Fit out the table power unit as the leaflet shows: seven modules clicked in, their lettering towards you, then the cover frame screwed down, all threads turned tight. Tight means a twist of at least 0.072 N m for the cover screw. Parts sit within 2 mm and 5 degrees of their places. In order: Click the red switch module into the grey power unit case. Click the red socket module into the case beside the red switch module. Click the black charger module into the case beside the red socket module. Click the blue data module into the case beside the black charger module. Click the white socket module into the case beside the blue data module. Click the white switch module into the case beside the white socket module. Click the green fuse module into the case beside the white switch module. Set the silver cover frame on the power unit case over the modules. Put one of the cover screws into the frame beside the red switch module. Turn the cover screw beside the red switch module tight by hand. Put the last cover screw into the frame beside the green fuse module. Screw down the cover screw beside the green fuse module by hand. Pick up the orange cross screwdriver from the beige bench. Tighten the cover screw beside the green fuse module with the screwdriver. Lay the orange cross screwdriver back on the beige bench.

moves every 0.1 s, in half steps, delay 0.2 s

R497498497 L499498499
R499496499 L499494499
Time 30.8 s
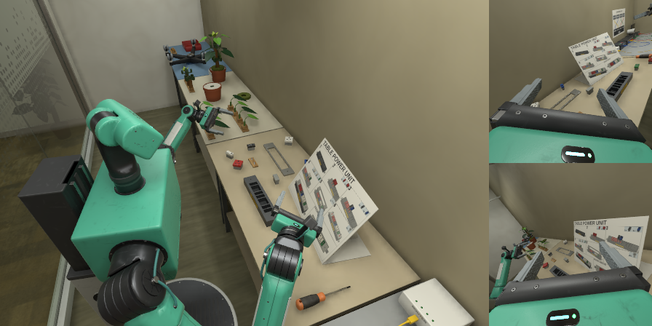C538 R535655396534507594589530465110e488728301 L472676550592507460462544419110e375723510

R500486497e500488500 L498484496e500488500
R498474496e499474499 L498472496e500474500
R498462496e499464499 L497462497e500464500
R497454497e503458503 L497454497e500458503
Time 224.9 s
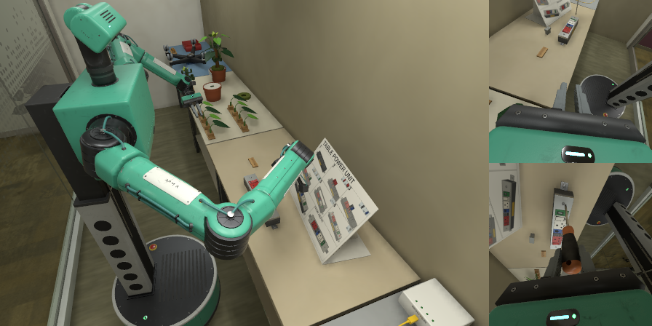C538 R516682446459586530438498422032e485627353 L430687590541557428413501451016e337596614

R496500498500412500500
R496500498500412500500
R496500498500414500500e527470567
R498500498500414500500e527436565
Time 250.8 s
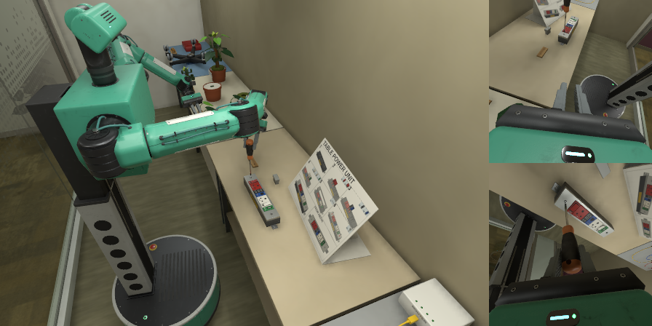C538 R497683504481585452593500463032e492610441 L430687590541556428413501451016e337596614

R498510498
R498508498
R498498496
R498498496
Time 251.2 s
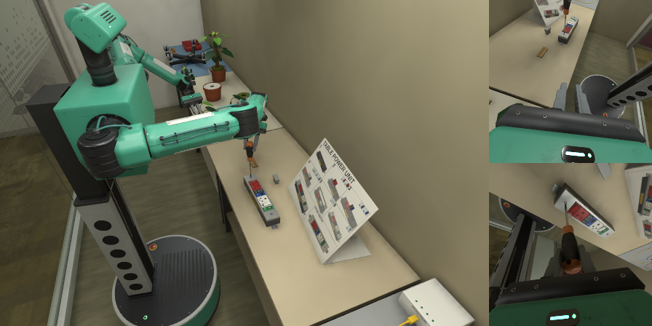C538 R497685504481585451593500463032e491611442 L430687590541556428413501451016e337596614

hold
hold
hold
hold
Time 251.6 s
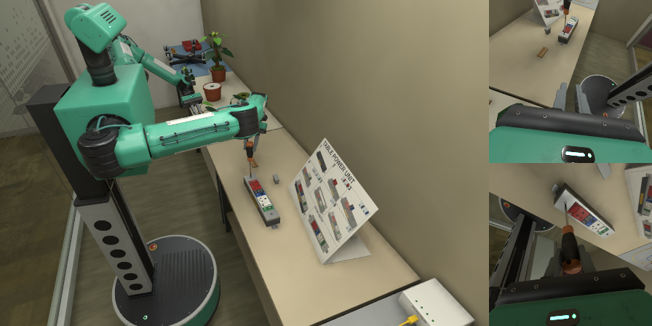C538 R497685503481585452593500463032e492611442 L430687590541556428413501451016e337596614

R498498500500502500500
R496500500500512500500
R496502498502526500500
R496504498502534500500
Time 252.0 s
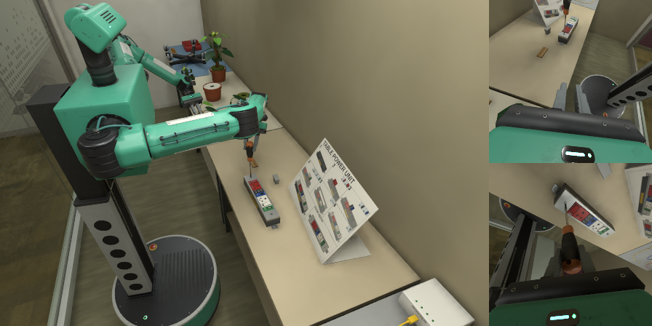C538 R496685504479585452591499459032e492612442 L430687590541556428413501451016e337596614

R498506498502536500500
R498506498502536500500
R498504496502536500500
R498504500500536500500
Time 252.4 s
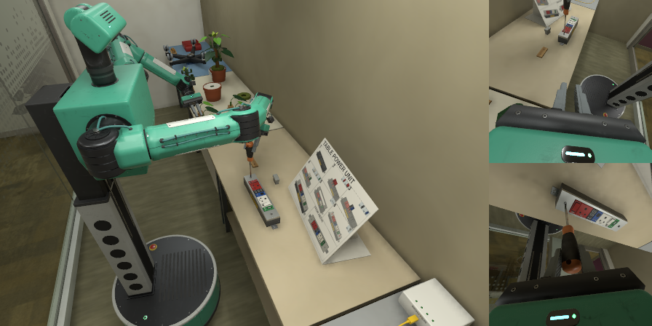C538 R496685504467585460578500437032e493614438 L430687590541556428413501451016e337596614

R498504498500536500500
R496504500500536498500
R496504496502538498500
R500504496502538500500
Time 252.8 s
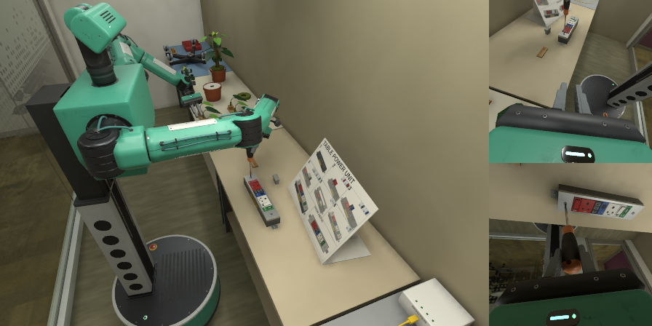C538 R496685504457585469558500419032e495615433 L430687590541556428413501451016e337596614

R500506498500536500500
R498506498500528498500
R498498498500500500500
hold
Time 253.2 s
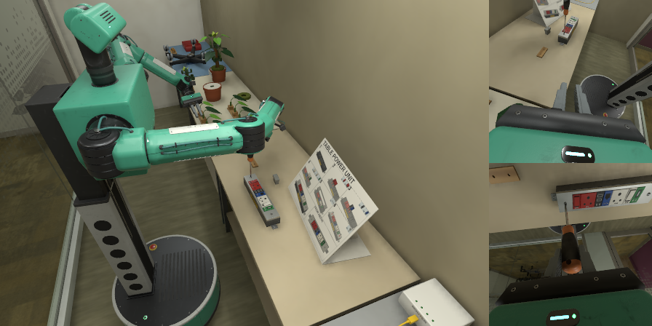C538 R496685504451585481537501407032e496616427 L430687590541556428413501451016e337596614

R498498500
hold
hold
R498494496
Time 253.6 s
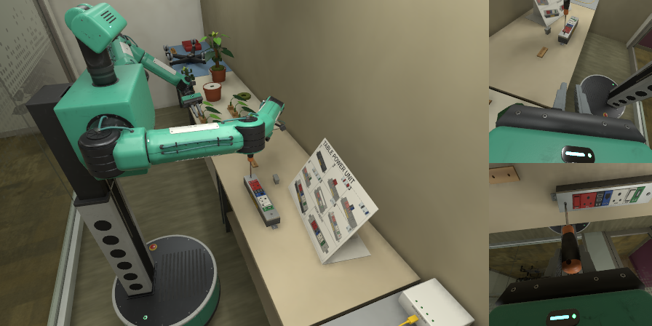C538 R496685504452585478541500409032e496616429 L430687590541556428413501451016e337596614

R501478490502498498500
R502462480503496494500
R506468444508490483500
R514482409513484473500
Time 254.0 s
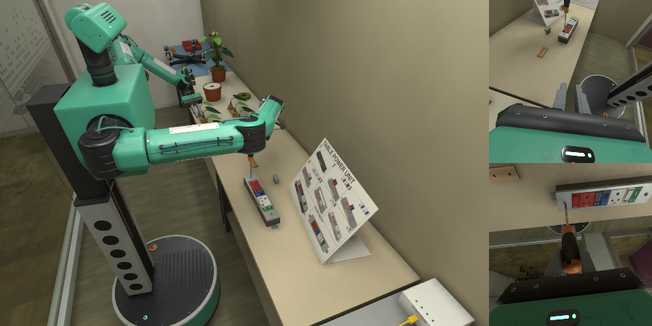C538 R497681502454586479543501409032e497613426 L430687590541556428413501451016e337596614

R522494386517480470500
R523504378521478468500
R521508377524478466500
R518508381524478466500
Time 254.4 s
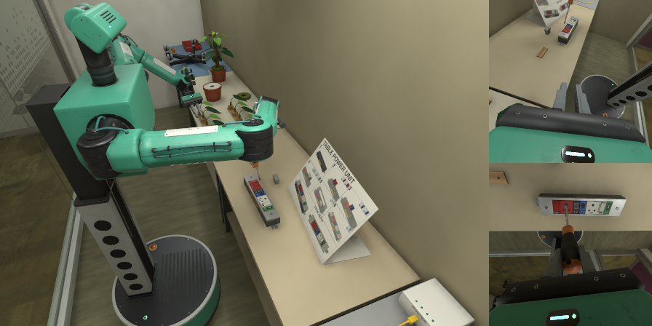C538 R501680480478596486555501417032e500605397 L430687590541556428413501451016e337596614

R518506383523478468500
R520504383525478470500e450496342
R520504381527476471500e431506336
R521504379529476473500e411512336
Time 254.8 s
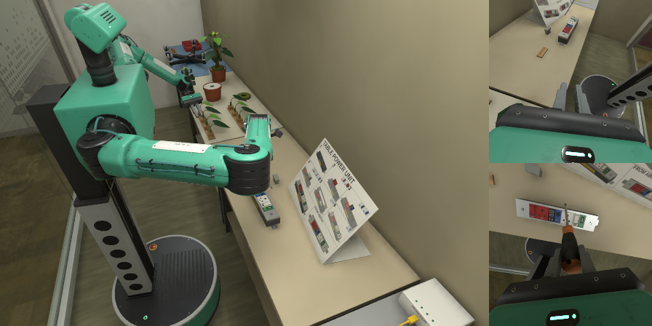C538 R505682454503600503569500428032e492602363 L430687590541556428413501451016e337596614

R519506379531478475500e390524342
R518504383531480475500e374528354
R516506385531484475500e366528373
R520508383533486477500e362520395
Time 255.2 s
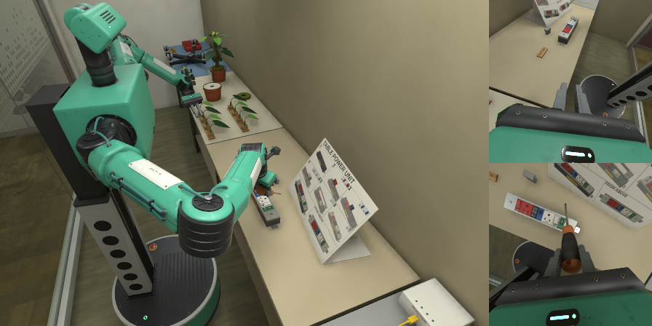C538 R510683428520594528581500441032e468607328 L430687590541556428413501451016e337596614

R524514384532490479500e368516418
R528518386530494479500e386514440
R532522391528502481500
R535528393526508483500
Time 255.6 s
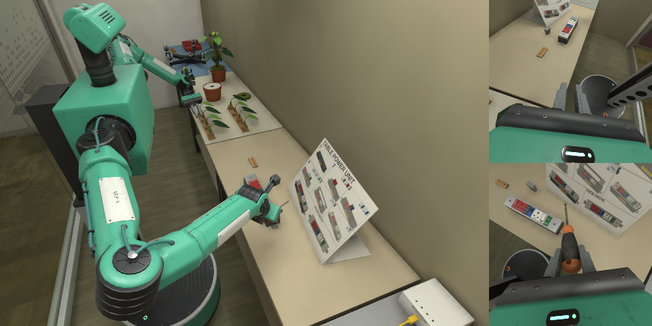C538 R515686403531580552585500448032e440611309 L430687590541556428413501451016e337596614

R538536403522518484500
R543544412518526486500
R542548422511532487500
R541550434507538491500
